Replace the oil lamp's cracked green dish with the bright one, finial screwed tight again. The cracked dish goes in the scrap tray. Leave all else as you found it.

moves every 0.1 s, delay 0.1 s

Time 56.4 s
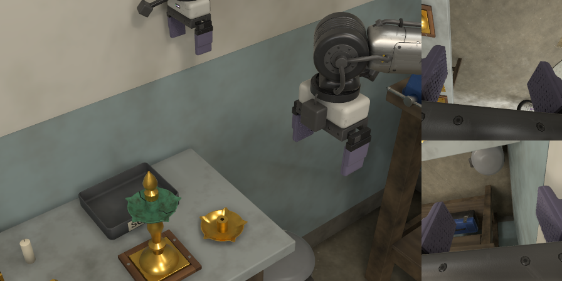C537 R486648534500600500442500581094e545621586 L542637419500600500558500419094e624588413

hold
B503500500
B512500500
B525500500
B538500501
B548500501
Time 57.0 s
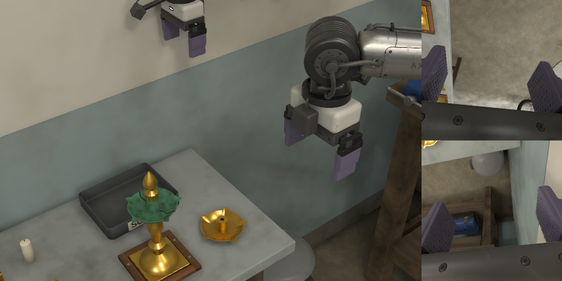C537 R480649530500600500442500581094e542621584 L537637416500600500558500419094e620588411

B557500501
B563499501
B567499502
B568500501
B566500501
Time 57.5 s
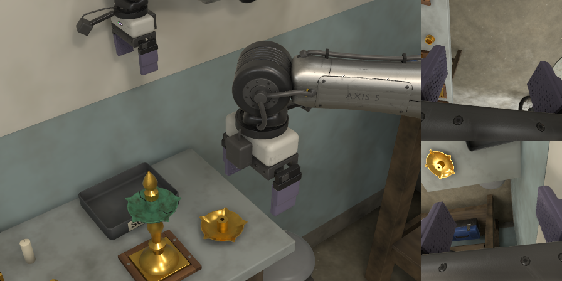C537 R455648512500600500441500581094e517621566 L512637397500600500559500419094e596588393

B562499501
B556499501
B548500501
B537500501
B525499501
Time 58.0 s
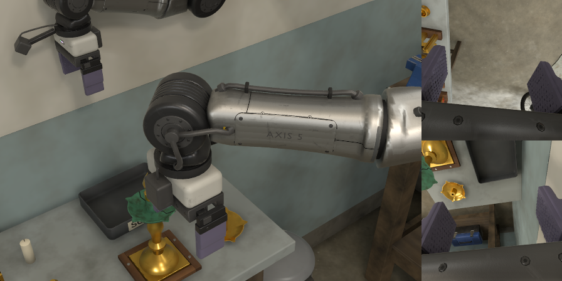C537 R430648493500600500441500581094e492621548 L488637379500600500559500419094e572588375

B512499500
hold
hold
hold
hold
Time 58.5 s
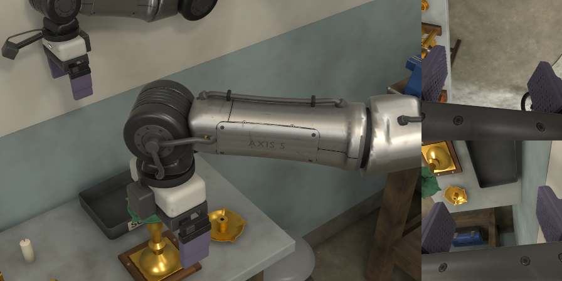C537 R427649491500600500441500581094e486621544 L485637377500600500559500419094e566588372

hold
hold
R500503500e500503500 L500503500e500503500
R500510500e500510500 L500510500e500510500
R500519500e500518500 L500519500e500518500
R500525500e501522500 L500525501e500523501
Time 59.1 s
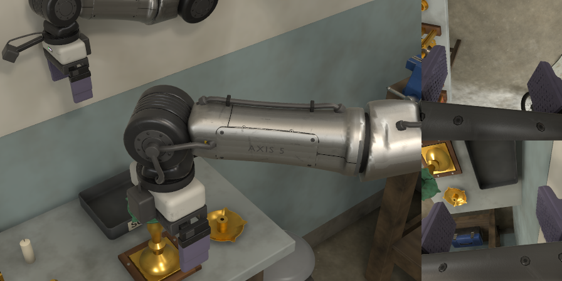C537 R427651491500600500441500581094e486623544 L485640377500600500559500419094e566589372

R500526500e501522500 L500526500e500524501
R500524500e501522500 L500524500e500523501
R500521500e500522500 L500522500e500522500
R500517500e499521500 L500517500e500520498
R500509500e498515500 L500509500e500513498
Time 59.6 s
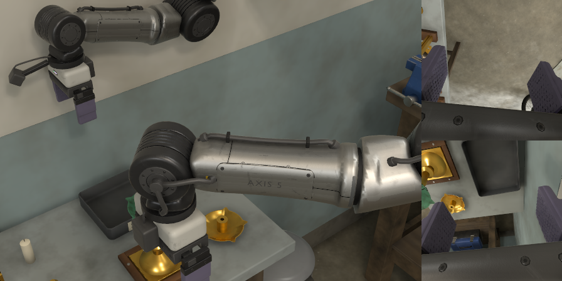C537 R427664491500600500441500581094e486634544 L485653377500600500559500419094e566601372

hold
hold
hold
hold
L499502507500510499466
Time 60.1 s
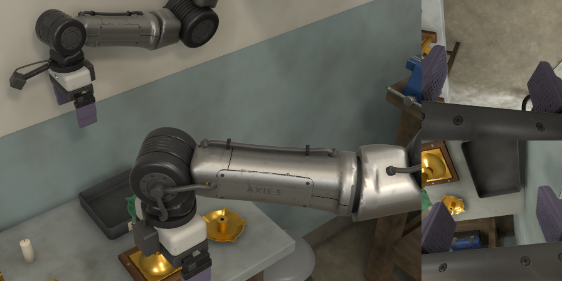C537 R427665491500600500441500581094e486638544 L485654377500600500559500419094e566604372

L497504515501522499500
L494506524501535498500
L493507530501545498500
L492507534500552498500
L493508535500554497500
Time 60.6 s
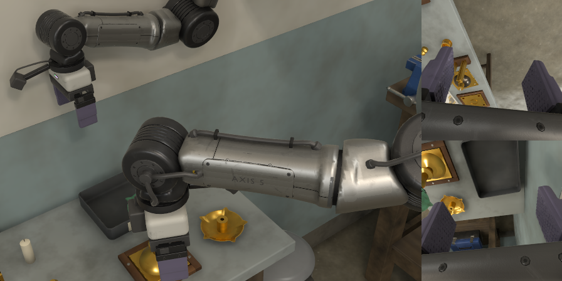C537 R427665491500600500441500581094e486638544 L482656388503600500508500400075e562604373

L492509534499555497500
L492509534499555497500
L492508534499555498500e478493507
L492508534498555498500e477492508
L491508534497554499500
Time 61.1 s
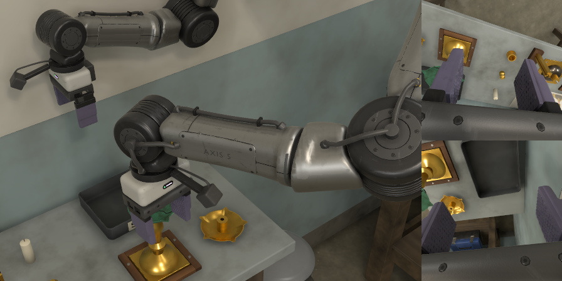C537 R427665491500600500441500581094e486638544 L478661405505600494421500439060e552602377

L491508535497554499500
L490508535498555499500
L490508534498555500500
L490508535498554501500
L491508536497554502500
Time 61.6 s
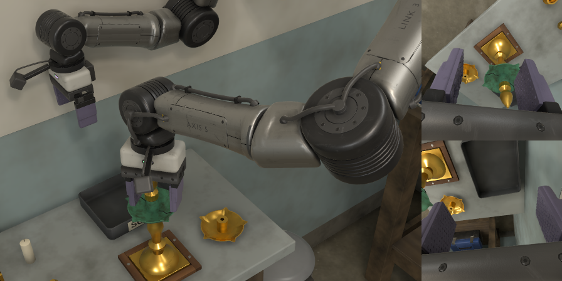C537 R427665491500600500441500581094e486638544 L473665424496599488405500532060e540599382

L490508536498554502500
L490509536498555502500e480491512
L490508536499555502500
L491508536499554503500
L492507534500547503500
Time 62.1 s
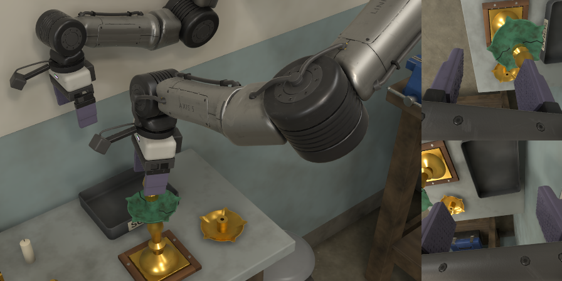C537 R427665491500600500441500581094e486638544 L468669442483598495474500597060e530596389

L493507532500540503500
L494505525501530502500
L496503516501521501500
L498501508500511500500
hold
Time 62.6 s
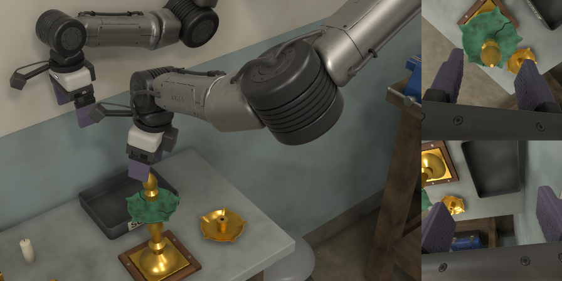C537 R427665491500600500441500581094e486638544 L465672455479598507531500595060e524594395

L500501500500500500500
hold
L501501499500500500484
L501507500499504496500
L502515499497508492500
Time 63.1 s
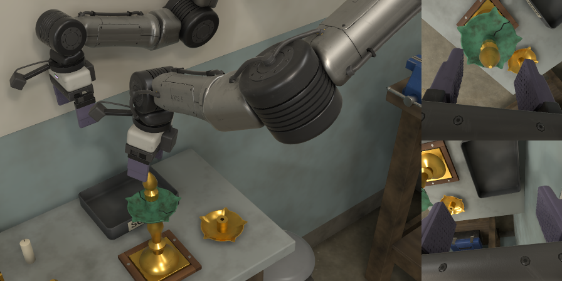C537 R427665491500600500441500581094e486638544 L465673455480598507533500594060e523594396

L502520500496511491500
L503521499496511492500
L503523499496511493500
L501524499497511494500
L501523500497510495500
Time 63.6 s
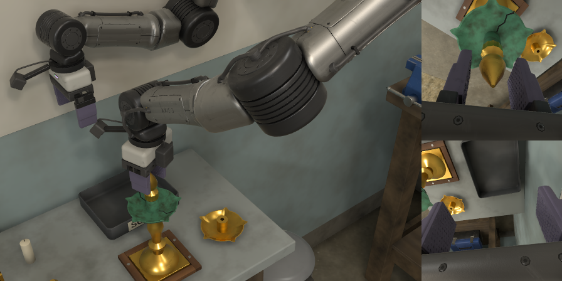C537 R427665491500600500441500581094e486638544 L466684455495600502550500587044e520596404

L501519500498508497500
L501511500499505498500
hold
hold
L499500499500500500460
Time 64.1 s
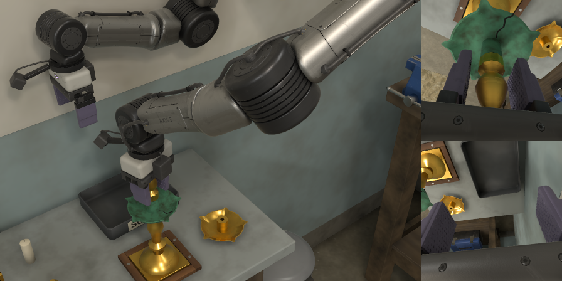C537 R427665491500600500441500581094e486638544 L467690455500600501559499581044e519600410

L499500499500500500460
L500500500500500500460
hold
L500500500500500500461
hold
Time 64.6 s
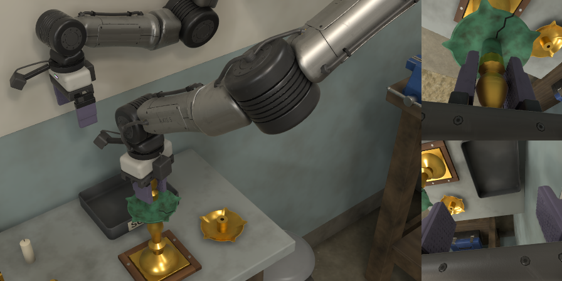C537 R427665491500600500441500581094e486638544 L467690455500600501559499581030e519600410

hold
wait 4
L500500499499477500500
L500500499499454500500e504505499
L499499499500444500500
L499499499499443500500
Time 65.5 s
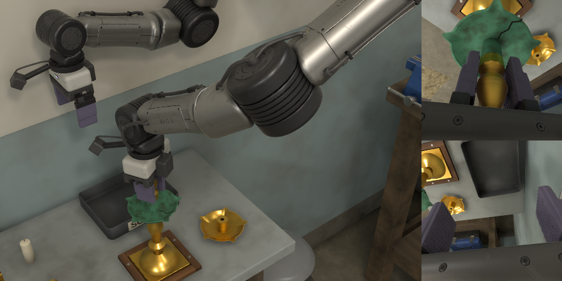C537 R427665491500600500441500581094e486638544 L467690455500600500531499595029e520602410

L499499499499443500500
L500499499500443500500
L500498499500443500500e507509500
L500498500500443500500
L500498500500443500500
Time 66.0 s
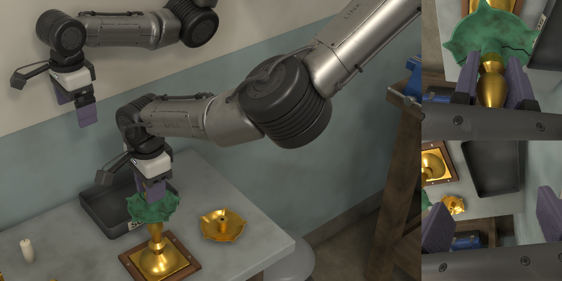C537 R427665491500600500441500581094e486638544 L467690455500600500435500576029e524607409

L500498500500443500500
L500498500500443499500e507509503
L500498500500443500500
L500498500500443500500
L500498500500443500500
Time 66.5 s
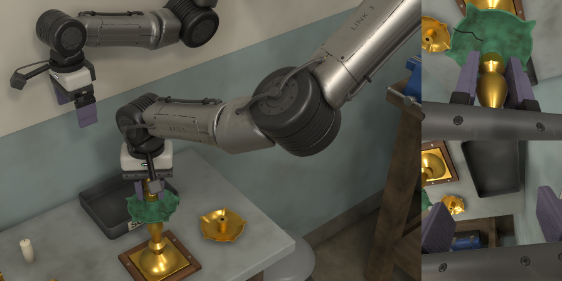C537 R427665491500600500441500581094e486638544 L467690455500600500401500485029e528613411

L500498500501442500500
L499498500501442500500e509511506
L499498500500443500500
L500498500500443500500
L500498500501443500500
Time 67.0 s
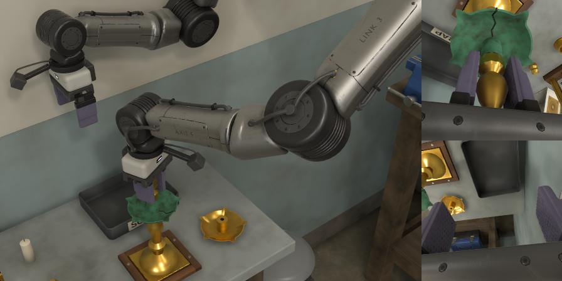C537 R427665491500600500441500581094e486638544 L467690455500600500462500407029e533619415

L499498500501443500500
L499498500501443500500e508510510
L499498500501443500500
L499498500500443500500
L499498500500443500500
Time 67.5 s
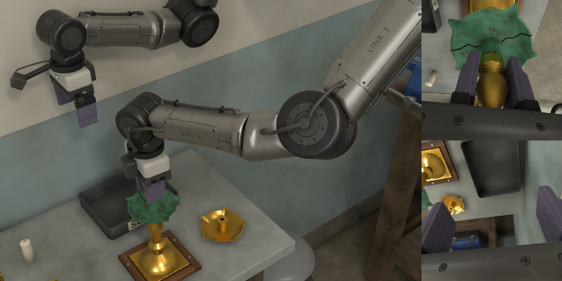C537 R427665491500600500441500581094e486638544 L467690455500600500559500419029e538625421

L499498500500443500500
L499498500500443500500e509510516
L499498500500443500500
L499498500500443500500
L500498500500443500500e508507520
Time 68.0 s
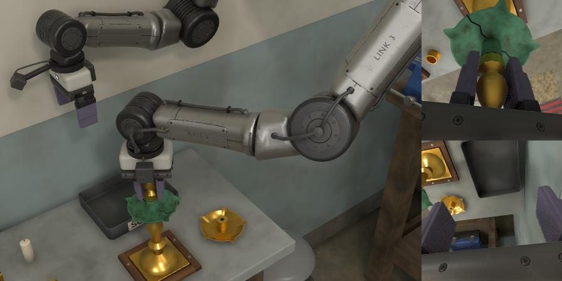C537 R427665491500600500441500581094e486638544 L467690455500600500600500509029e543631430

L500498500500443500500
L500498500500444500500e505505519
L500498500500447500500e503503512
L500498500500466500500
L500498500500487500500
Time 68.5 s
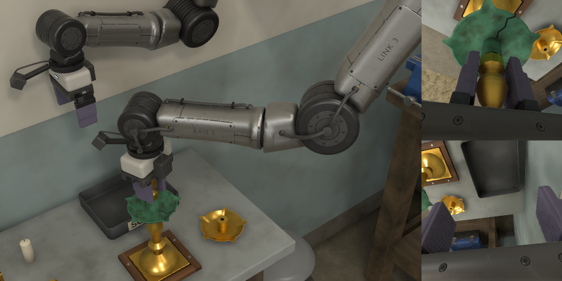C537 R427665491500600500441500581094e486638544 L467690455500600500546500589029e546634439

hold
L500498500500500500500
L500500500
hold
hold
hold
L500500500500500500511
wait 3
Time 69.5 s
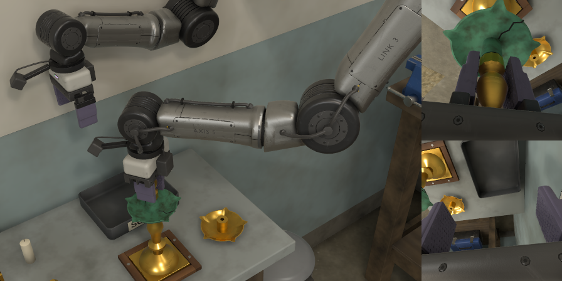C537 R427665491500600500441500581094e486638544 L467690455500600500535500594029e546634440

hold
hold
L500500500500502500500
L500499500500518500500
L500498500500540500500
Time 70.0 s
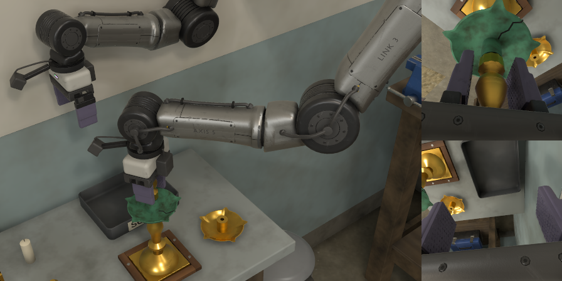C537 R427665491500600500441500581094e486638544 L467690455500600500538500592040e546634440

L500498499500553500500e494494477
L500499499500557500500
L500500499500557500500
L500500501500557500500e492491479
L500500500500557500500
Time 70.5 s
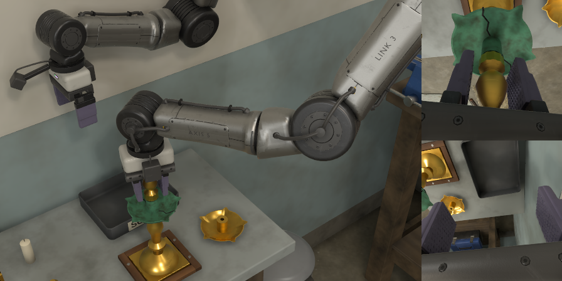C537 R427665491500600500441500581094e486638544 L467689455500600500597500523040e544631430

L500500500501557500500
L500500500501557500500
L500500500500557500500e489488483
L500500500500557500500
L500500500500557500500
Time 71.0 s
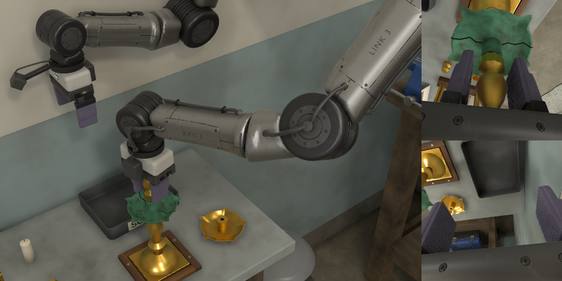C537 R427665491500600500441500581094e486638544 L467690455500600500570500428040e539626421

L500500500500557500500
L500500500500556500500e489486488
L500500500500557500500
L500500500500557500500
L500500500500557499500
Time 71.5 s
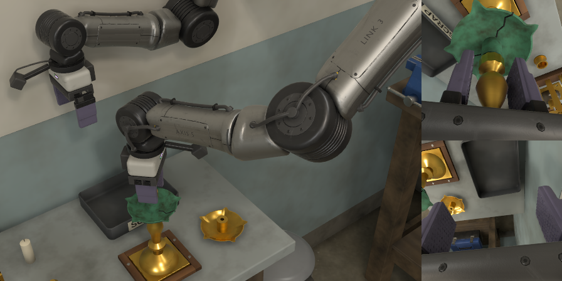C537 R427665491500600500441500581094e486638544 L467690455500600500475500403040e534619415

L500500500500557500500
L500500500500557500500e489486493
L500500500500557500500
L499499500500557500500
L500500500500557500500
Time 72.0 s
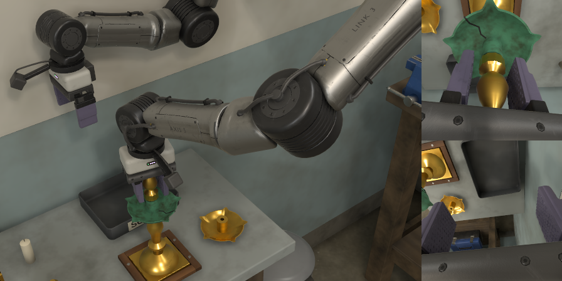C537 R427665491500600500441500581094e486638544 L467690455500600500404500470040e528613411

L500500500500557500500
L500500500500557500500e490487497
L500500500500557500500
L500500500500557500500
L500500500500557500500
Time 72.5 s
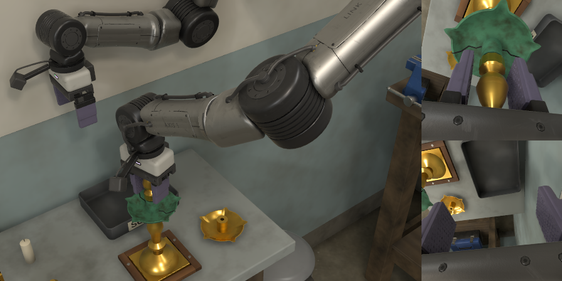C537 R427665491500600500441500581094e486638544 L467690455500600500425500566040e524607409

L500500500500557500500
L500500500500557500500e491488500
L500500500500557500500
L500500500500557500500
L500500500500555500500
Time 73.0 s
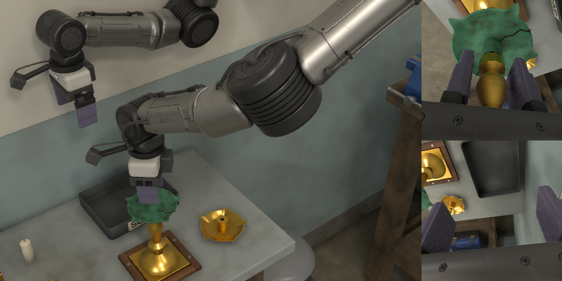C537 R427665491500600500441500581094e486638544 L467690455500600500518500598040e520601409

L500500500500538500500
L500500500500517500500
L500500500
L500500500500500500460
hold
hold
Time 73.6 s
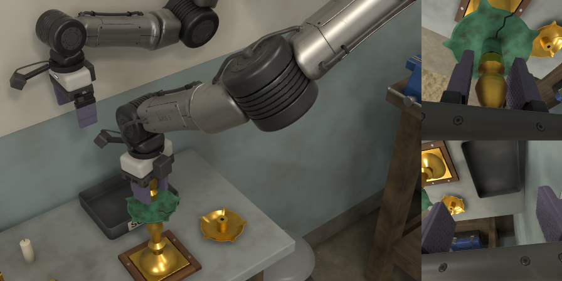C537 R427665491500600500441500581094e486638544 L467690455500600500559500581040e518599410

hold
hold
hold
hold
hold
L500500500500477500500
